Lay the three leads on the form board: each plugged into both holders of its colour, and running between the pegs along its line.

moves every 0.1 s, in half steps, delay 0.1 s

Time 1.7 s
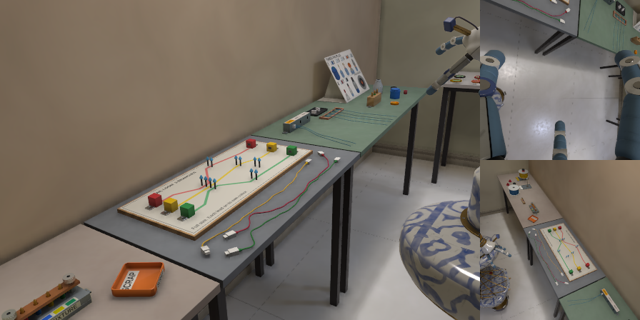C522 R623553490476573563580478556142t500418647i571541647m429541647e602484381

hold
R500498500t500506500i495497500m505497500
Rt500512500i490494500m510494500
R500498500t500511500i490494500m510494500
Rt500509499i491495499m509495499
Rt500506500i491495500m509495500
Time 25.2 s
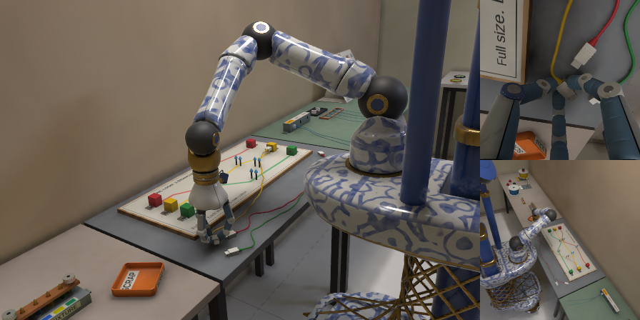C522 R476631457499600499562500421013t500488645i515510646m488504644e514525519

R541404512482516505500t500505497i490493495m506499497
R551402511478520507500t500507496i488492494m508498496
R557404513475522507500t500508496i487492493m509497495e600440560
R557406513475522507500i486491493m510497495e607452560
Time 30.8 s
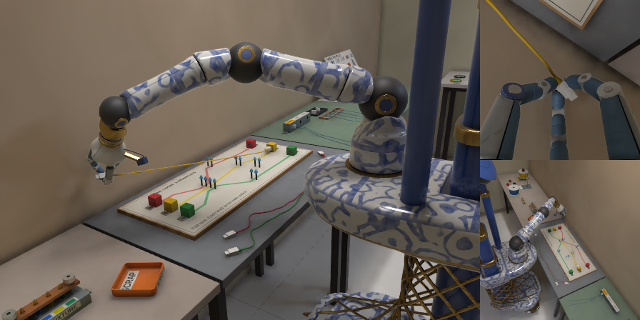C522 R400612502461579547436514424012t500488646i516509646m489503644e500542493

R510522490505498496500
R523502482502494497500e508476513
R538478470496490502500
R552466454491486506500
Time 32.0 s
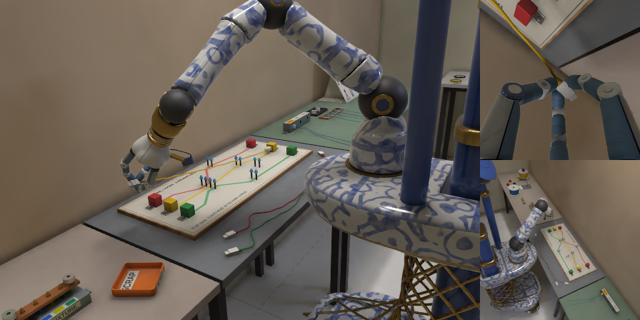C522 R431604476445580526465506406012t500488646i516510646m489503644e520507499

R509558477513496495500
R501562484515498493500
R499540492511500495500
hold
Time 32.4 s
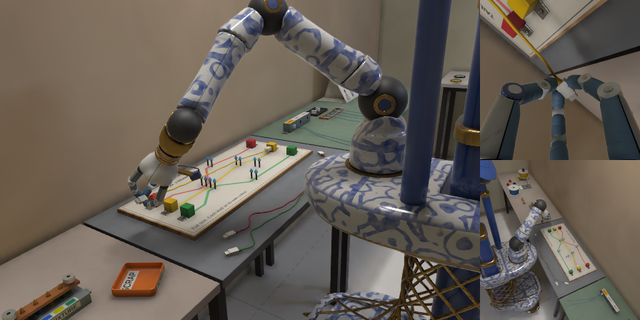C522 R434616472447579531468516406012t500488646i516509646m489503644e513514494

hold
hold
hold
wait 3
R498522496504500498500
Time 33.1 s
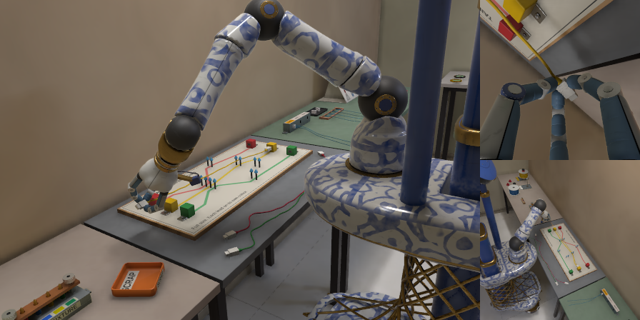C522 R434616472448579532468517407012t500488646i516509646m489503644e513514493

R497540493510500497500
R492534497
R488508506499504502500
R482488519489508505500
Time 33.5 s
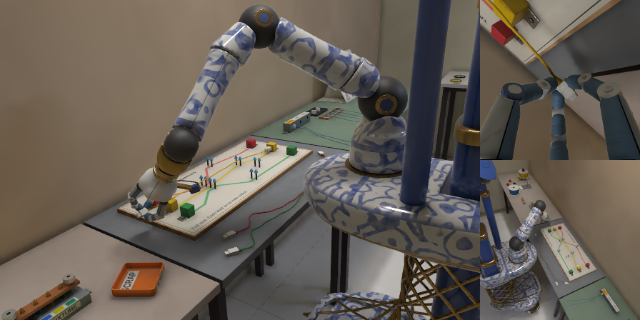C522 R432622472449578535468521408012t500488646i516509646m489503644e510518491

R474478526484512506500
R466474537485518507500e503502531
R461476546488524506500
R473482557489522505500
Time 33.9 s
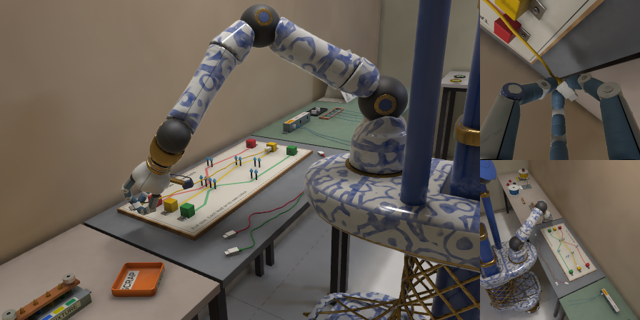C522 R426618478449580533458511410012t500488645i516510646m489503644e510519497

R493484559489516502500
R512486552490506493500
R525490544491498484500i486490492m510499495
R537492548490490476500
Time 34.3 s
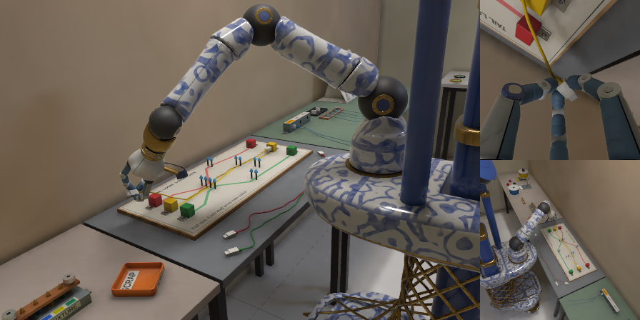C522 R426615489454583532450505414012t500488645i515510646m489503644e514516504

R546494552486486471500
R550494557486484468500e532500576
R551492556487482466500e529508577
R551496553485484465500
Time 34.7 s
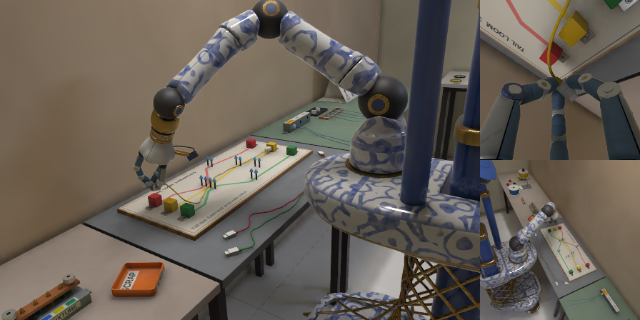C522 R435614500469593520460507409012t500488645i516510646m489503644e520515519

R549504549484486464500
R542518537486488464500
R536532525489492463500
R528544515492496465500
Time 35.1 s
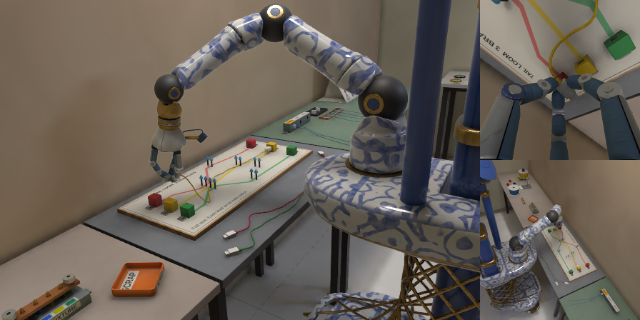C522 R445616508492599509471506405012t500488645i516510646m489503644e521522528

R521546508496498471500
R512546501497500480500
R502542497498500489500
R498538496
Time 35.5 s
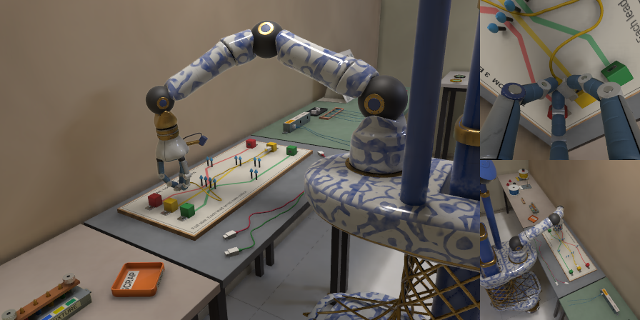C522 R449625510510599505473507404012t500488645i516510646m489503644e515531527

R497532493
R498520496
hold
Ri487490493m510500496
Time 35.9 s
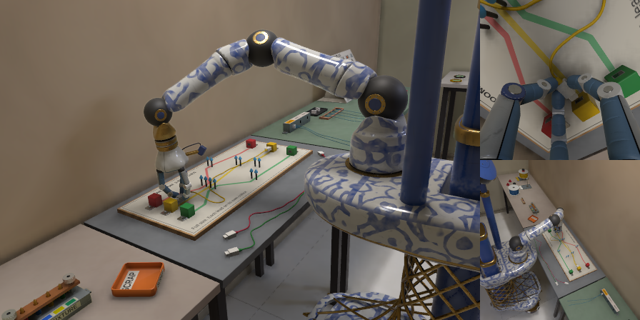C522 R449631509511599505473508404012t500488645i516510646m489503644e513534526

R500498500
hold
hold
R501500498501502498500i485491492m510497495
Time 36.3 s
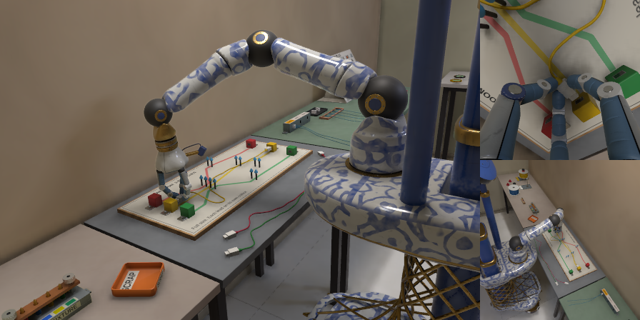C522 R449631509511599505473508404012t500488645i516509647m489504644e513534526

R501502496501504496500
R499502494500504497500
R496500492
R495498494
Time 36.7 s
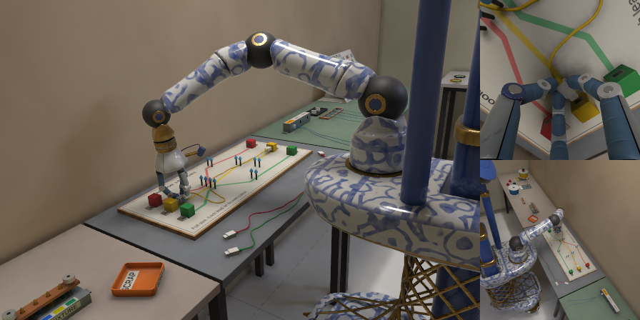C522 R449631508513599505471509405012t500488645i516510647m489503644e512535525

R495498494
R496500495
R496500492
R496500492
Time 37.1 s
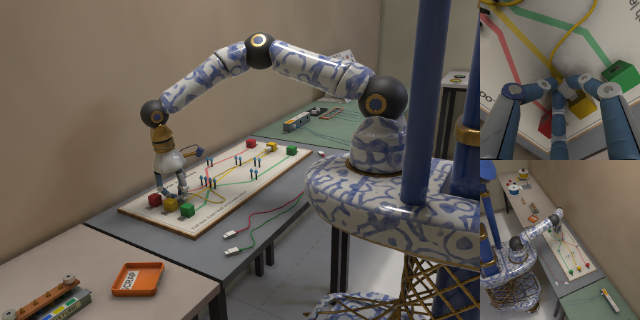C522 R448631507513599505471508405012t500488645i516510647m489503644e511535524

R494498491
R496498492
hold
Rt500510495i484493492m508499496
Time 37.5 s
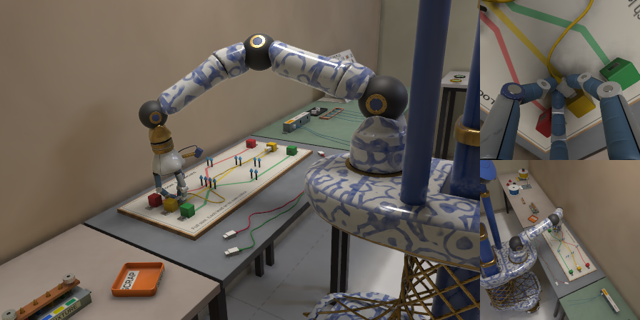C522 R447631506513599505471509405012t500487646i516508647m490502644e511536524

hold
R496498495t500512494i482492491m511498494
R494498491t500514493i480490489m513496493
R490500486i480489489m514495492
R490500483
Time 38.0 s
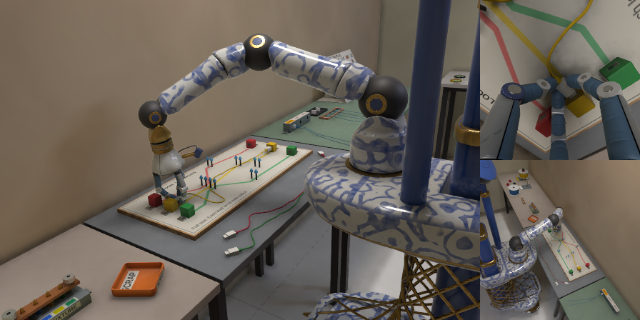C522 R447631506513599505471509405012t500487646i516508646m490502644e511536523

R488498479
R486498478
R488498479
hold
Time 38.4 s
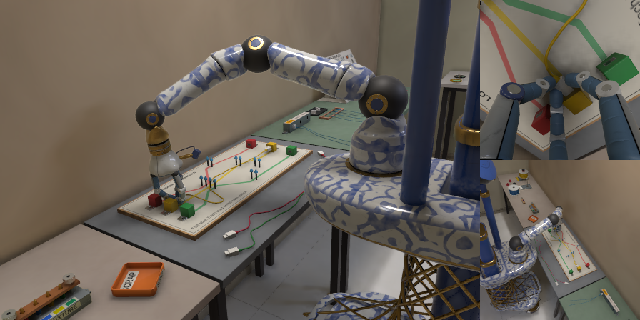C522 R446631504513599506471509405012t500485647i517505647m492498643e509537521

hold
R496496492e501504506
R501496498
R503498502
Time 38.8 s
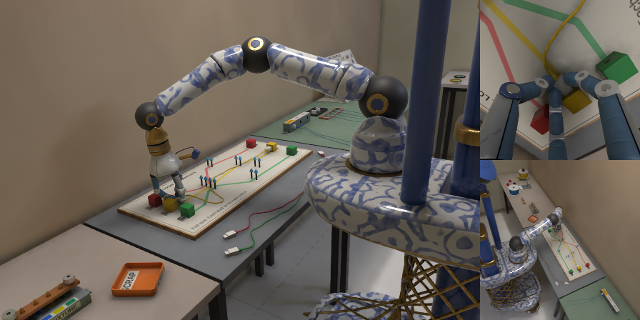C522 R446631504513599506471509405013t500484647i517505647m491498642e510537522

R505498506i479492488m513499493
R505498506
R505498506t500514493i480488488m515497491
R504498505t500508496i486489492m510500495
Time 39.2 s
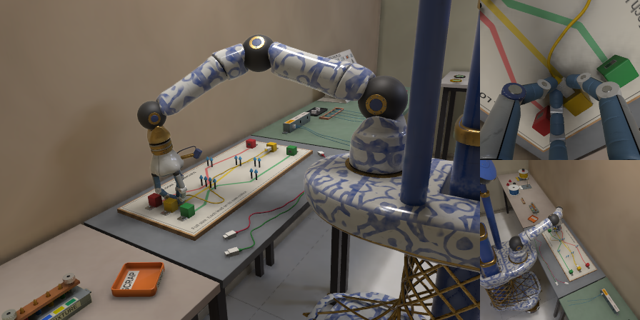C522 R447631505513599505472508404010t500488646i515509647m491499643e511536524

Ri486488491m511500494
Rt500509496i483485489m513499493
Rt500510495i481484487m515497492
Rt500508496i484487490m512497493
R502498501t500502499i495495497m504499498
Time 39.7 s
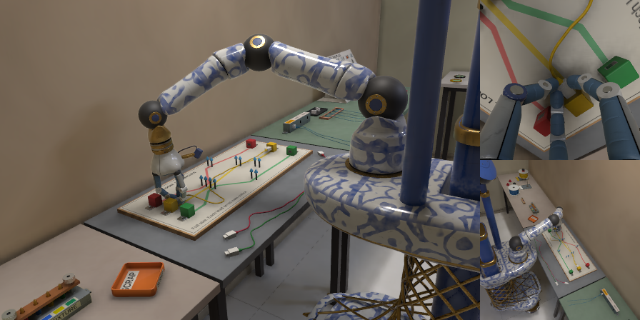C522 R447631505512599505471508405010t500489646i516510647m491500643e511536524

R500498500t500499500i501500500m499500500
Rt500498500i501500500m499501500
Rt500498500i501500500m498501500
Rt500497500i501501500m498501500
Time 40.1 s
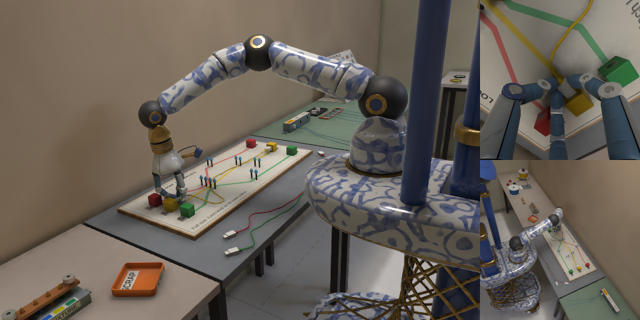C522 R447631505513599505471508405014t500487646i518511648m489501643e511536524

Rt500493500i504502499m495504501
R500500500t500492500m494507502
Ri502500500m494508503
R500496500t500497501i499499500m496506502
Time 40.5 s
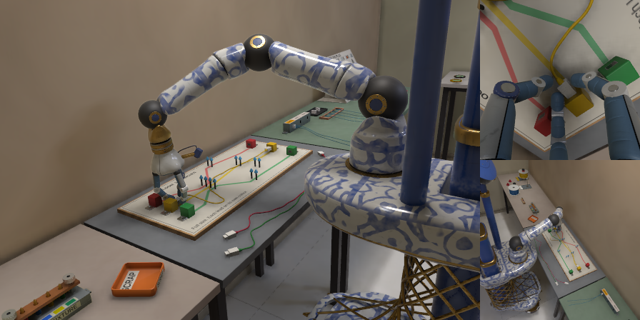C522 R447631505513599505471508405027t500479646i521513647m483507645e511536524

R502480501500506500500t500498501
R507460505502512501500t500498501i500499500m497503501
R516450516503518507500m498503501
R526452533502524514500t500499500
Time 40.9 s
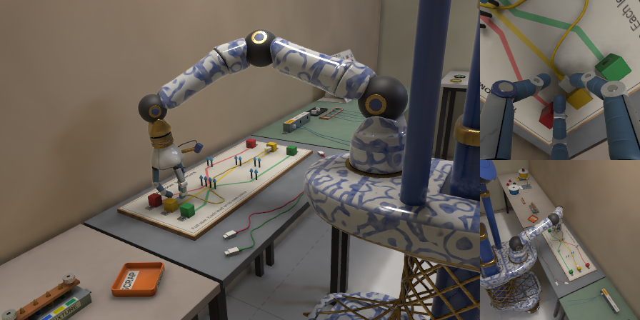C522 R448624507511599505464509407030t500477647i520511647m480511646e514531525

R542464559506530523500
R558476577509536533500e592414543
R571482591510542541500
R574482596511544544500
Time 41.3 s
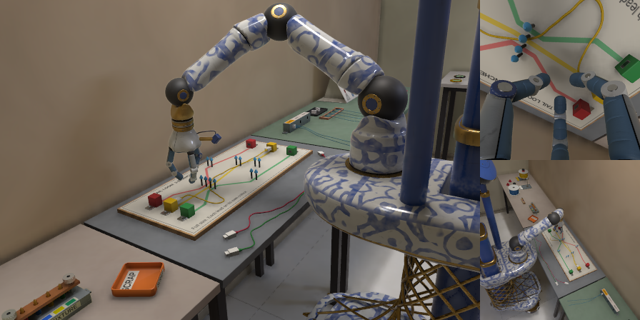C522 R458619522490599511440502420031t500477647i520511647m480512647e532513532

R576482597511546544500
R574484596510546541500
R573486588508544537500e551438448
R571488579507540532500e537456458
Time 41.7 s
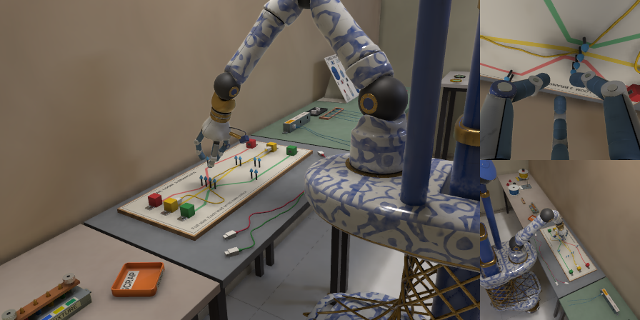C522 R473615542467591525419486442031t500477647i520511647m480512647e547496524

R578490577504542529500e542472488
R585494577500546524500e559488524
R593496577497548522500e570496539
R596498575493548517500e569498531
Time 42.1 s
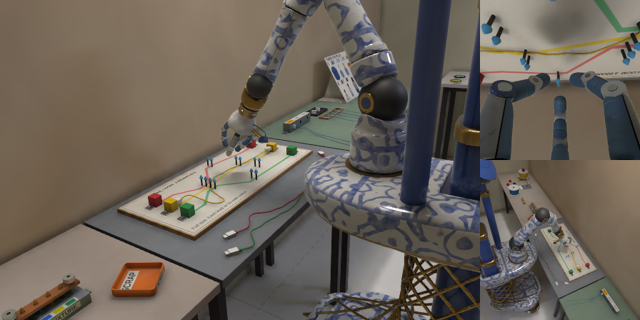C522 R490614559461584537409471470031t500477647i520511647m480512647e559493527

R601500568490548510500
R604504563485546504500
R590506549483538500500
R564506530487526498500
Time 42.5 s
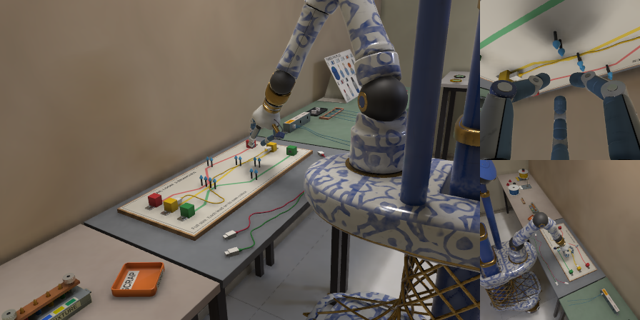C522 R511614572469586539406465503031t500477647i520511647m480512647e569491528

R545504519491516496500
R539504518491514496500
R539504518490514498500
R538504515490514498500
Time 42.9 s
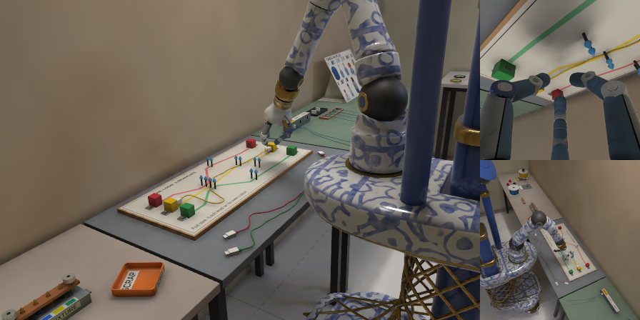C522 R520615576475590536407468516031t500477647i520511647m480512647e568489525

R545504519489516495500e511500505
R552506520486518492500e550508530
R561510521481522492500e567514540
R562508519480522493500e564516535
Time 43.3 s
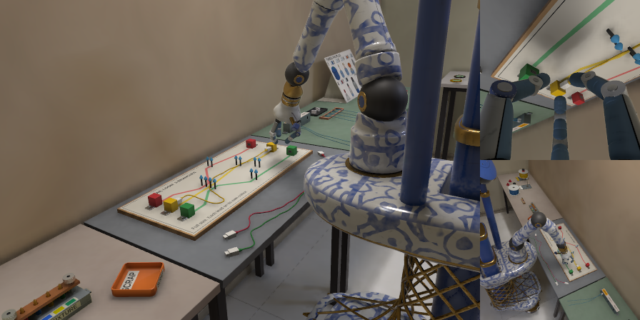C522 R531617580483594530409474531031t500477647i520511647m480512647e575491529

R579510526476526493500
R602514535471534489500
R613516540466538489500
R609518540466538489500
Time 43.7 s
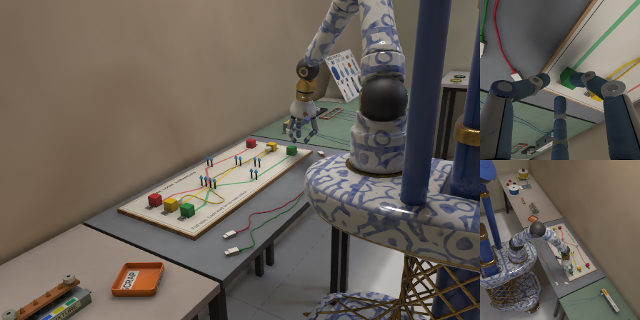C522 R550619587494599513417488555031t500477647i520511647m480512647e589496537

R592532535474538492500
R570548529485536494500
R544550521492528497500
R525542513498520499500
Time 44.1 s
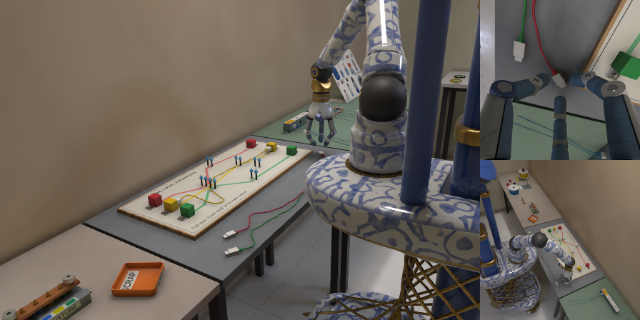C522 R566628593499600500433500574031t500477647i520511647m480512647e596505546

R509526504501510498500
hold
hold
hold
